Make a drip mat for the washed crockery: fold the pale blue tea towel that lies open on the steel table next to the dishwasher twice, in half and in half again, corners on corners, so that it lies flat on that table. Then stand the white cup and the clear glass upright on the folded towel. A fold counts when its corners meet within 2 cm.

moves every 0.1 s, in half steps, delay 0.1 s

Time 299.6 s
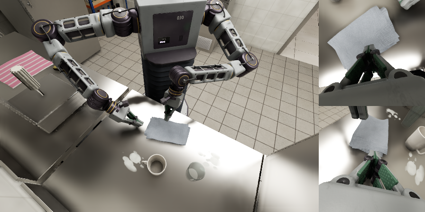C556 R475668334575563479472500404000e370594416 L518662342483593467413502549000e615623400

L560500493478492513500
L556506494480492513500
L554508494480492511500
L552508492480494511500
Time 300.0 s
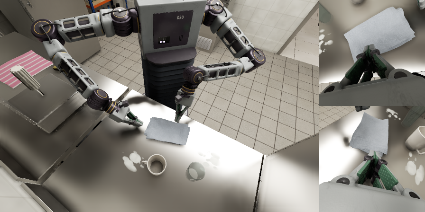C556 R475668334575563479472500404000e370594416 L530662340477584451410501544000e631625412

L550508493480494511500
L542506495483494508500
L531504499489496507500
L516500500495498503500
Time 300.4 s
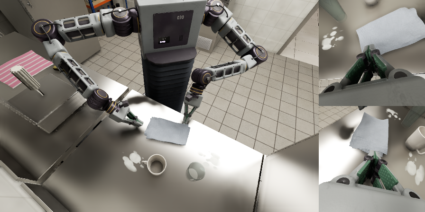C556 R475668334575563479472500404000e370594416 L540664338474575440408500540000e640628423

hold
hold
hold
R508496508500498502500 L499500496
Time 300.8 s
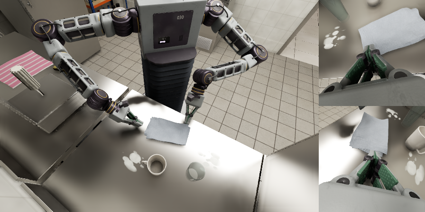C556 R475668334575563479472500404000e370594416 L541665338474574438408500539000e642628425

R516496515501496504500 L500500490
R524496523499494506500 L499504486
R529496530499494506500 L498506484e493496487
R532496534502492508500 L500510490
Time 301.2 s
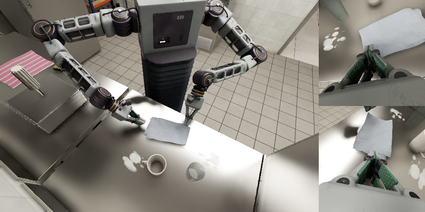C556 R479668337573566481476500403000e370594415 L540666335474574438408500539000e641628424

R534496533502492508500 L500510498
R534496531502494508500 L500512502
R529498528501494506500 L500508502
R523502521501496504500
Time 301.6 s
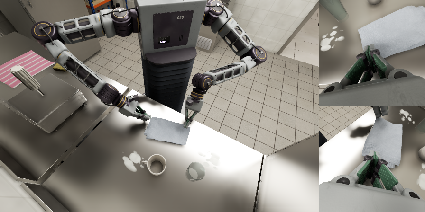C556 R486668344570570486481500402000e371595413 L540669334474574438408500539000e640629423

R520506516
R515504511500498500500
R510502506
R505500503
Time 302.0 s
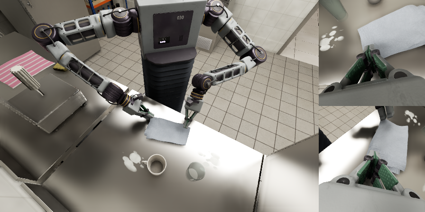C556 R489669346570570488483500402000e372596411 L540669334474574438408500539000e640629423

hold
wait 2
L502500502
hold
L501502504
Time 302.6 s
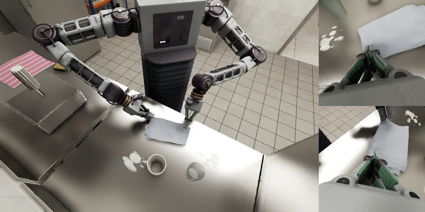C556 R490669346570570488483500402000e372596410 L540669334474574438408500539000e640629423

L501502504
hold
L500502502
hold
hold
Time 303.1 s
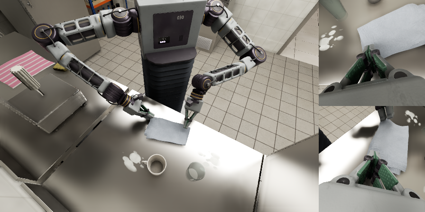C556 R490669346570570488483500402000e372596410 L540670334474574438408500539000e640629423

hold
R502498502
hold
R500500502
hold
R504498501 L500500502
R508498500
R508500500
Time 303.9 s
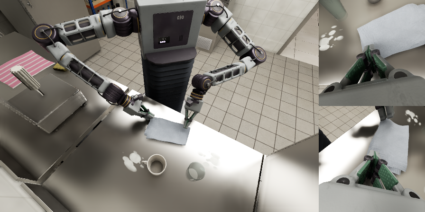C556 R490670346570570488483500402000e373596410 L540670334474574438408500539000e640629423

R508500500
R508498500
R510498500
R510498500
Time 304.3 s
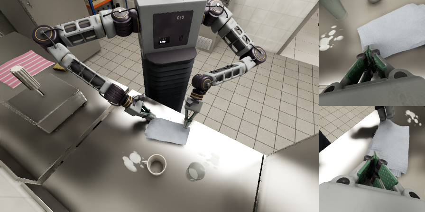C556 R491670346570570488483500402000e373597408 L540670334474574438408500539000e640629423

R510498500
R508500500
R508500500
R506500501
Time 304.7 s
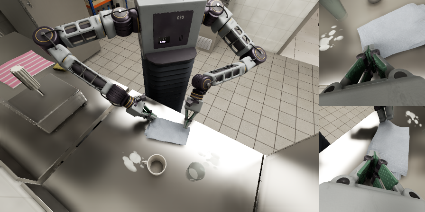C556 R493670345570570488483500402000e374597406 L540670334474574438408500539000e640629423

hold
hold
R504500501501500504500
R509502502502500518500
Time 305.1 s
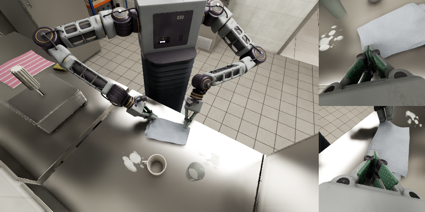C556 R494670345570570488483500402000e374598406 L540670334474574438408500539000e640629423

R510504500505502530500
R510506500506502534500
R508506500506500534500
R508506500506500534500
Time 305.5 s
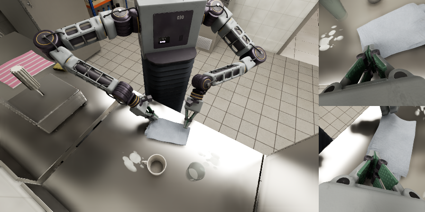C556 R495671345556582490482500402000e378598399 L540670334474574438408500539000e640629423

R508506500506502534500
R508506500506502534500
R508504500506500534500
R508504500506500536500
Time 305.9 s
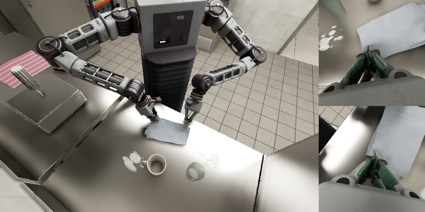C556 R497672345534594494482500402000e386599387 L540670334474574438408500539000e640629423

R506504501506500536500
R507504503506500536500
R507504503505500532500
hold
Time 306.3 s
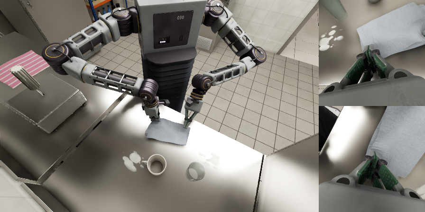C556 R498673344509600498483500402000e398599376 L540670334474574438408500539000e640629423

hold
R498504502500500502500
R498504502
hold
